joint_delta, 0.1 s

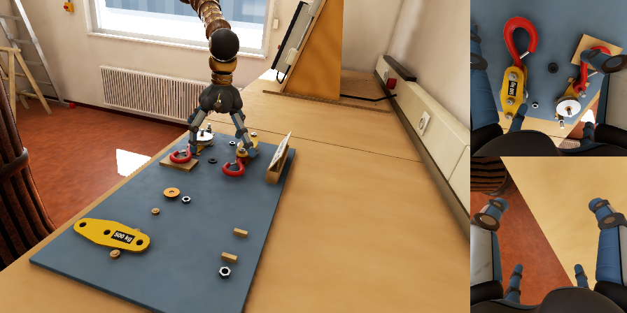R joints 1 98 86 119 82 90 139, 353 -670 1252, 1 -1 -100, 17 -99 1, 195, tips 0 -110 179, 109 0 179, 0 109 179, -109 0 179. L joints 46 91 -110 110 -96 71 -63, 627 200 1039, 0 1 -100, -61 -79 0, 161, tips 0 92 179, 146 0 158, 0 -88 179, -146 0 158. Torso joints 490. Base. Camera 771 -603 1416, -9 88 -47, 99 15 8

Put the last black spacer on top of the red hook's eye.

R500500499500499500500500m500500500 L497486502502485503604485t500493500i500500500m500511500r501500500 B500500500
